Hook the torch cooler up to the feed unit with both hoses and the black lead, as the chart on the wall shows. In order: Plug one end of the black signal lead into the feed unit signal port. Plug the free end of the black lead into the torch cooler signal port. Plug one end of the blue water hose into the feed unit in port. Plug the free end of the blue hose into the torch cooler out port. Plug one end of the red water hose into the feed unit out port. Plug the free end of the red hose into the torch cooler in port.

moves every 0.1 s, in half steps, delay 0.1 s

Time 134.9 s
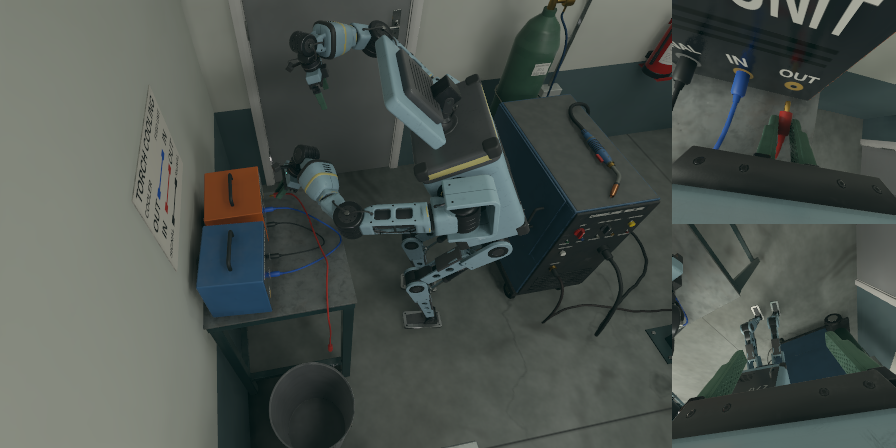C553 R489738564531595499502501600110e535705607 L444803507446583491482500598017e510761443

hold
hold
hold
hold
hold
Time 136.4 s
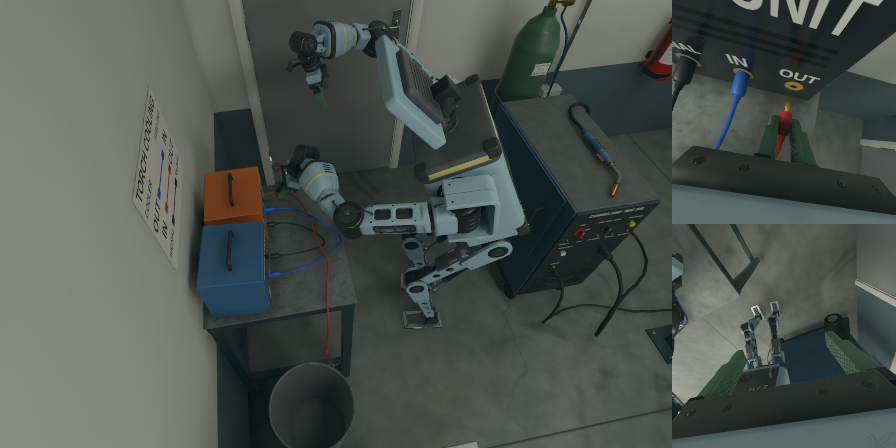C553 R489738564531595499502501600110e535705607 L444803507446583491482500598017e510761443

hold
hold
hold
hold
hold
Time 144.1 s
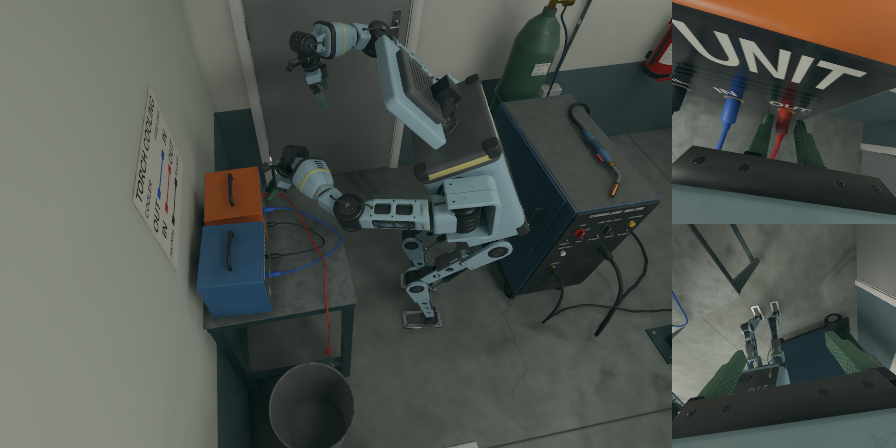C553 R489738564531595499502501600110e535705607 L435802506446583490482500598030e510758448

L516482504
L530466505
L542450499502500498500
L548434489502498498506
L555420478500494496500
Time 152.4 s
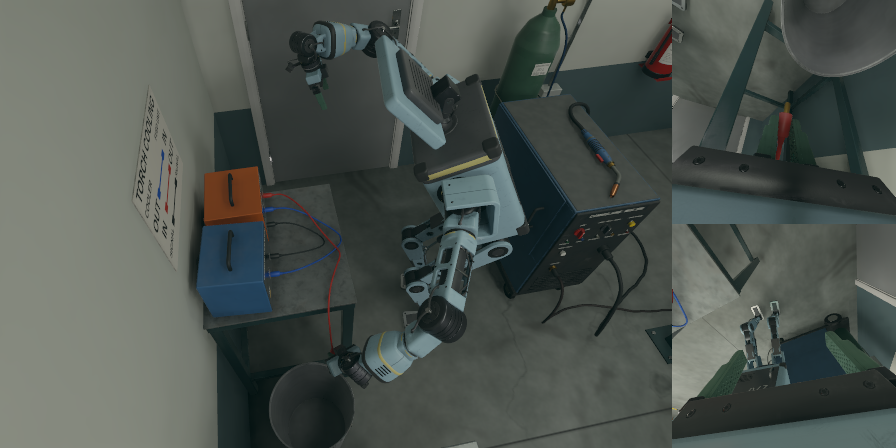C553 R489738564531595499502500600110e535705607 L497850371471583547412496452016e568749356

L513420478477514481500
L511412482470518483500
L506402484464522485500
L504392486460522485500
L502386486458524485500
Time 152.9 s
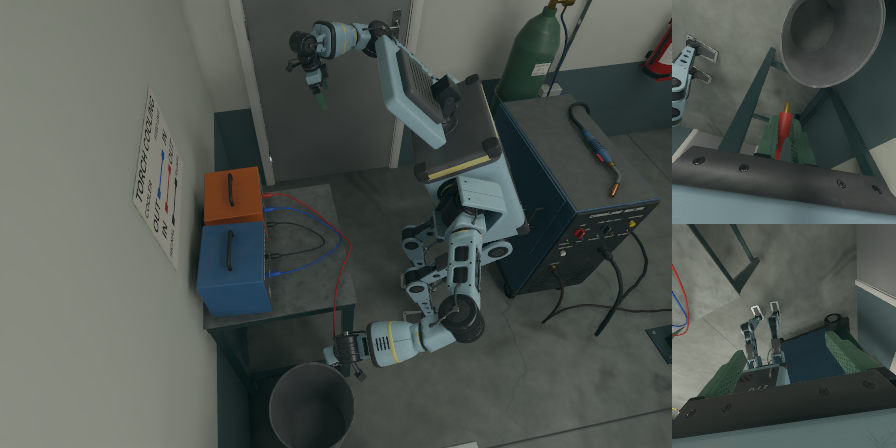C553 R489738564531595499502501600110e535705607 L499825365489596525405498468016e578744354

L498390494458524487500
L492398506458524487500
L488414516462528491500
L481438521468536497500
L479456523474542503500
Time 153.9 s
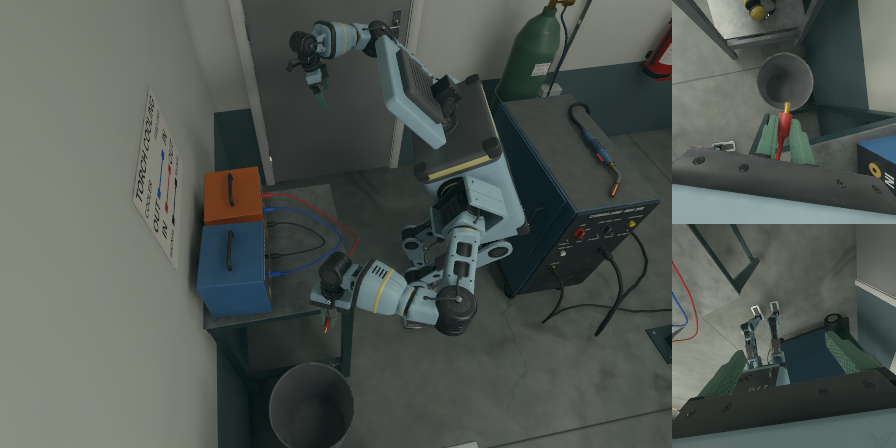C553 R489738564531595499502500600110e535705607 L490790375485594470406496535017e567736357

L465484541478542507500
L463488541480544507500
L461494543484546506500
L459502545492546506500
L455508547496548506500
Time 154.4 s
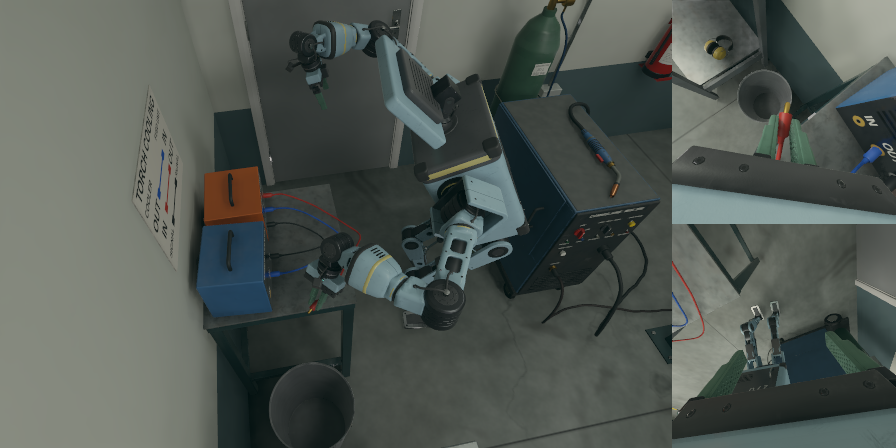C553 R489738564531595499502501600110e535705607 L480787387465586464429500571017e561734359

L455514547498548506500
L455520547498548506500
L455520545498548508500e486498508
L459520541498542506500
L465518531498536504500
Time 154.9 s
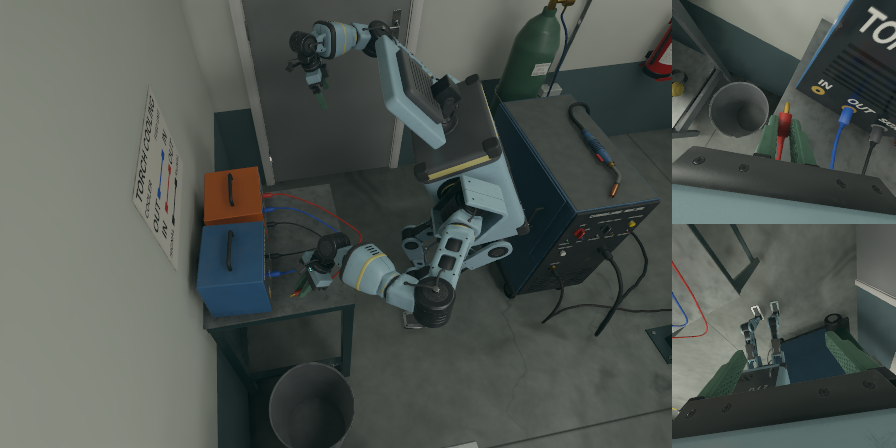C553 R489738564531595499502500600110e535705607 L468792400447583483468499595017e556734361

L471526519498528504500
L472538511500520502500
L474540505500514500500
L480532501500510498500
L490520502
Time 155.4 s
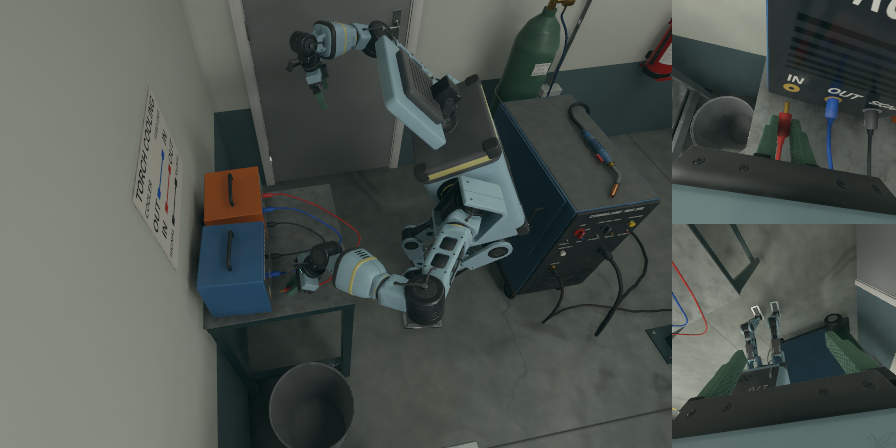C553 R489738564531595499502501600110e535705607 L460800404444582494489500599017e551736363

L496508500500502500500
hold
hold
hold
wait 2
L494498500502500498500
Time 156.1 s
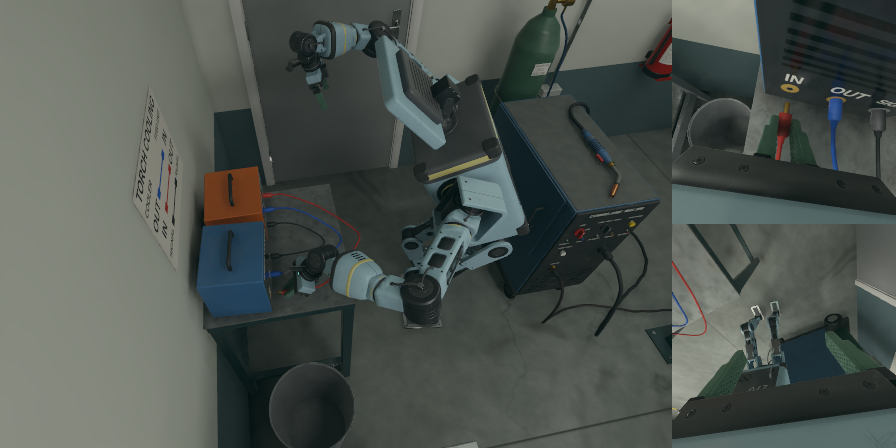C553 R489738564531595499502501600110e535705607 L459802404444583494490500600017e551736363

L490498498502500496500
L490498500500500494500
L490498500
L490498498500500496500
L490500498
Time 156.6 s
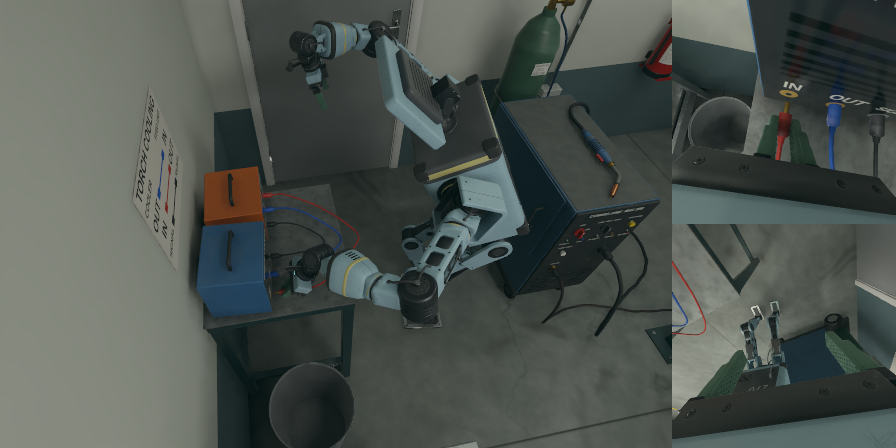C553 R489738564531595499502501600110e535705607 L456802404447584495490500599017e548735365

L490500500
L490500500
L490500498
L490500498
L488500498
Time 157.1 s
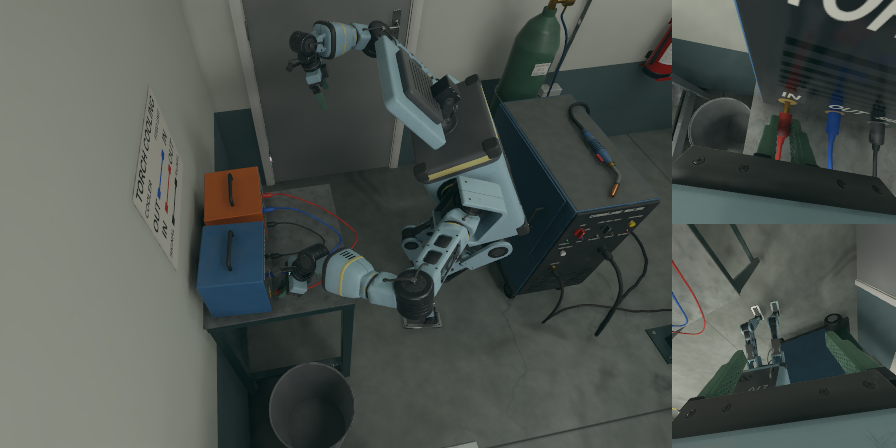C553 R489738564531595499502501600110e535705607 L454802403448585495490500599017e546735366

L488498500
L488500500
L486500500
L486500498
L486500500500502500500
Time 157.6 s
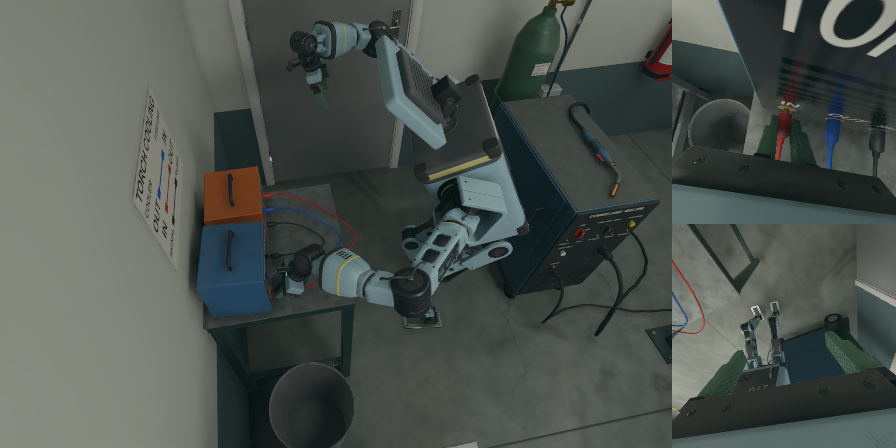C553 R489738564531595499502501600110e535705607 L451802403448585495490500599017e544735368

L484500500
L482500497
L480500497
L480500497
L480500499
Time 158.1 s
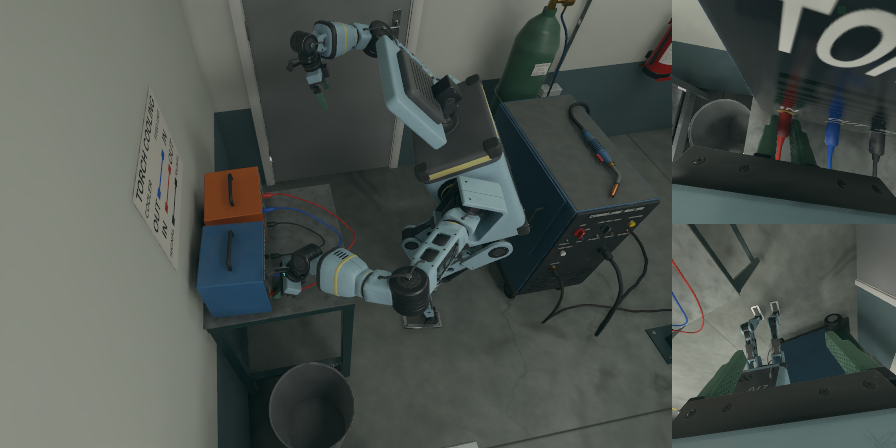C553 R490738564531595499502501600110e535705607 L450802403449586495490500600017e543735368

L478498499
L498502500500500500500
L498500500500500504500
hold
hold
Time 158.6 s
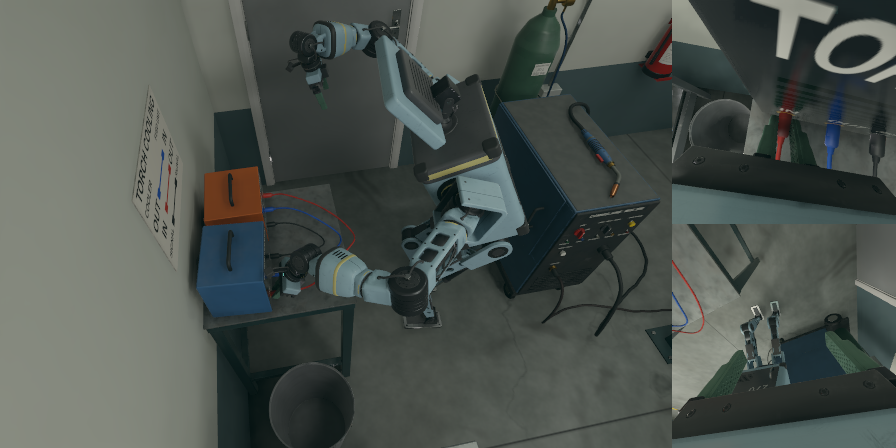C553 R489738564531595499502501600110e535705607 L450802403449586495490500600017e543735368

hold
L496500502
hold
L500498502
L502498502500500502500
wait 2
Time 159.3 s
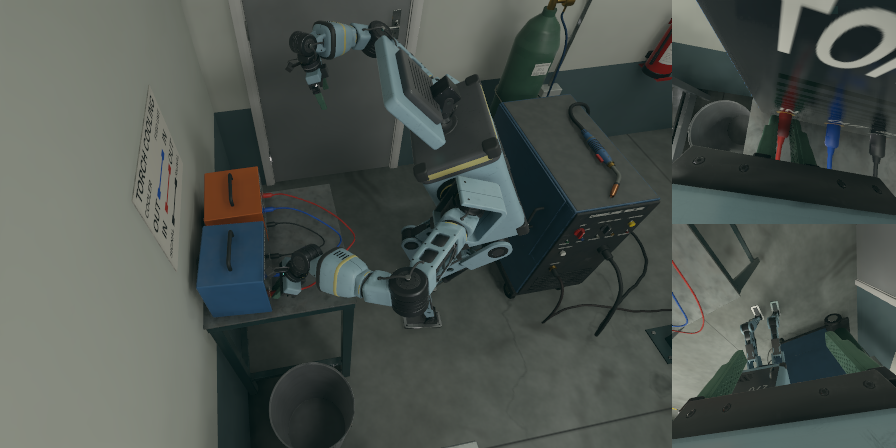C553 R489738564531595499502501600110e535705607 L450802403448585495490500600017e544735368

L502498502
hold
hold
L502498502500500500515
L502498502500500500513
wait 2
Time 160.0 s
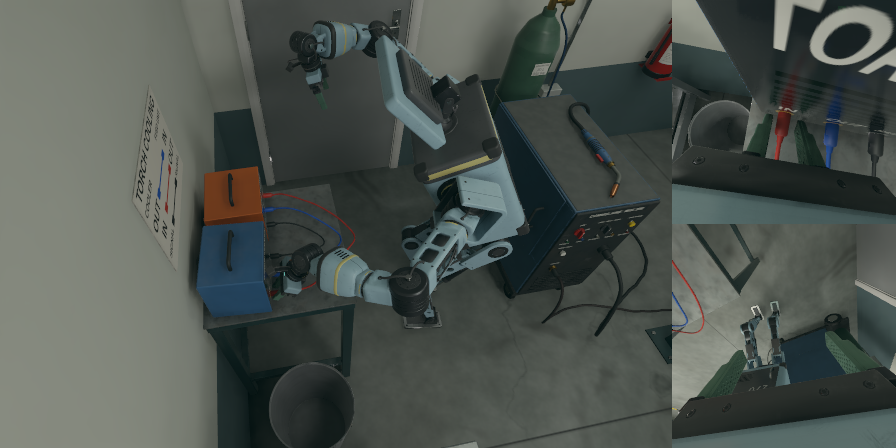C553 R489738564531595499502501600110e535705607 L450802403448585495490500600030e544735368

L504500500
L512488500
L524474503500500500504
L536460503
L546448505502500500513
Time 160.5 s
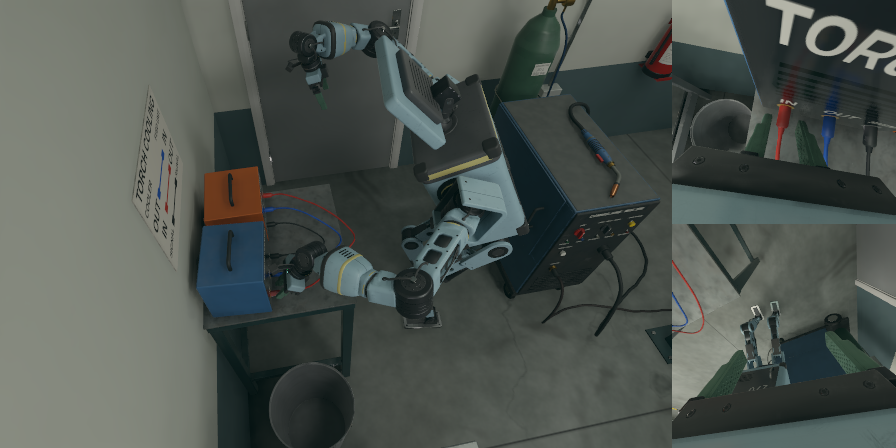C553 R489738564531595499502501600110e535705607 L455796403448585495490500600034e548734365

L552434506
L554426506500500500509
L550432506
L542442505500500498504
L532458503
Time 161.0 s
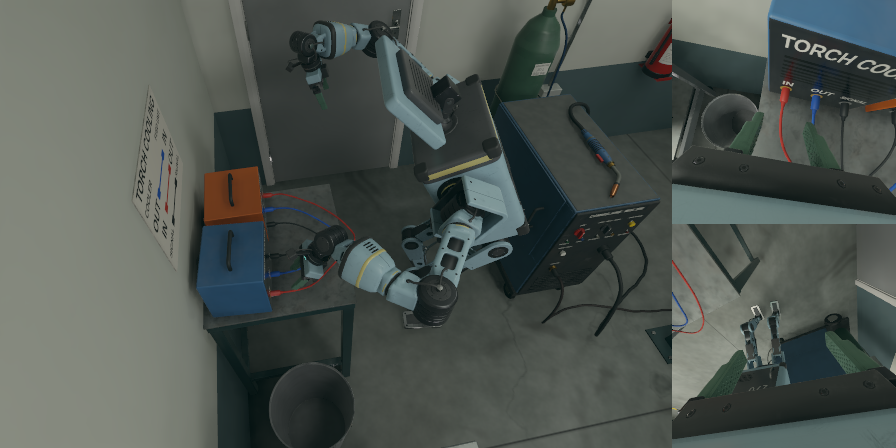C553 R489738564531595499502501600110e535705607 L468778405448585495490500599060e559732360

L522472503e514488496
L510486502
hold
L500500500
hold
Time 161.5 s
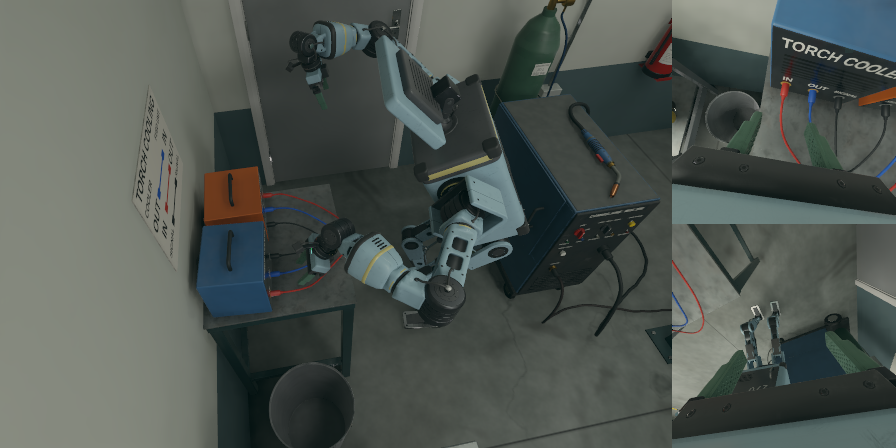C553 R489738564531595499502501600110e535705607 L471774405448585495490500599060e561731360

hold
hold
hold
hold
hold
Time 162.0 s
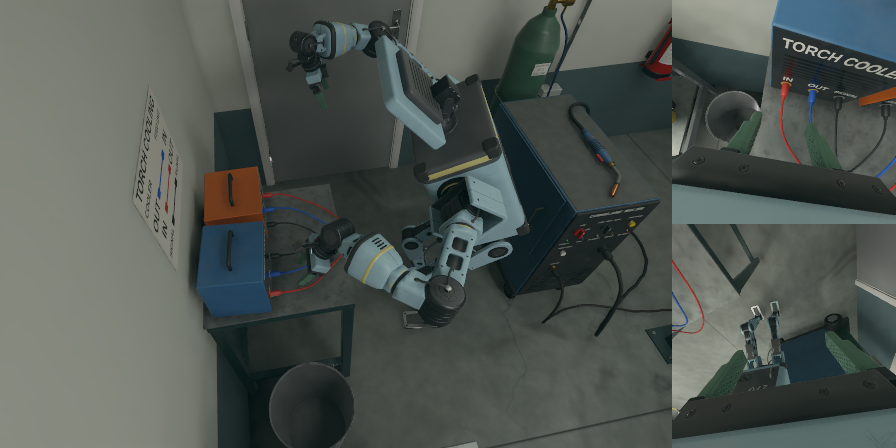C553 R489738564531595499502501600110e535705607 L471774405448585495490500599060e561731360

hold
hold
hold
hold
hold
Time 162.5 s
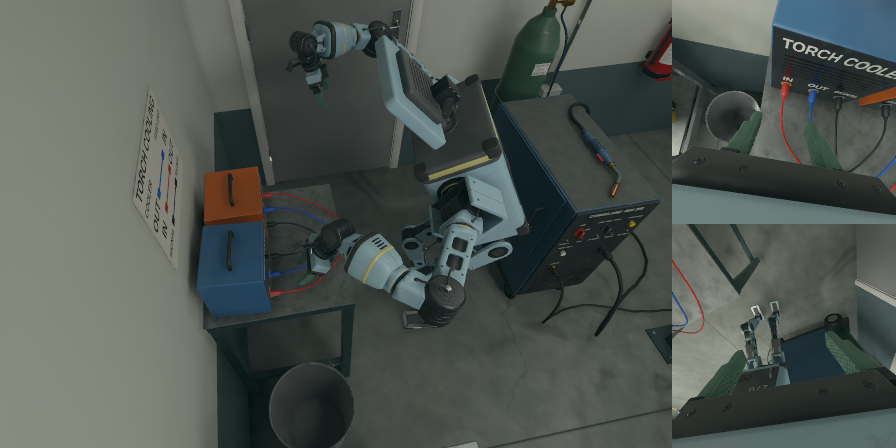C553 R489738564531595499502501600110e535705607 L471774405448585495490500599060e561731360

done
